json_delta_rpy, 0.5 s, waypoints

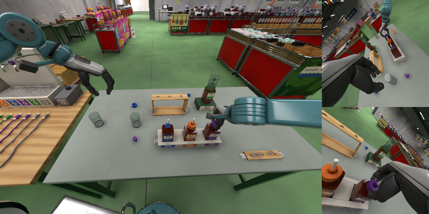R 502 -168 939, 1 0 -100, 99 -12 1, 27, tips 12 26 124, 25 66 125, 6 69 125. L 440 310 1092, -1 0 -100, -57 82 0, 26, tips 15 -26 125, 23 -67 125, 6 -67 125. Base. Head 12 45. Camera 157 17 1341, 70 15 -70, 21 -98 0

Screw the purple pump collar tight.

{"right": {"position": {"x": 0.3, "y": -1.4, "z": 0.0}, "rotation": {"roll": -0.1, "pitch": 0.0, "yaw": -0.7}, "grip": 0.36, "thumb": {"thumb_x": -0.6, "thumb_y": -4.4, "thumb_z": 0.2}, "index": {"index_x": 1.1, "index_y": 4.7, "index_z": 0.3}, "middle": {"middle_x": 0.1, "middle_y": 4.6, "middle_z": 0.3}}, "left": {"position": {"x": 0.0, "y": -0.3, "z": 0.3}, "thumb": {"thumb_x": -0.1, "thumb_y": -0.1, "thumb_z": 0.0}, "middle": {"middle_x": 0.0, "middle_y": 0.2, "middle_z": -0.4}}, "base": {"forward": 0.1, "left": 0.0, "turn_left": 0.0}}
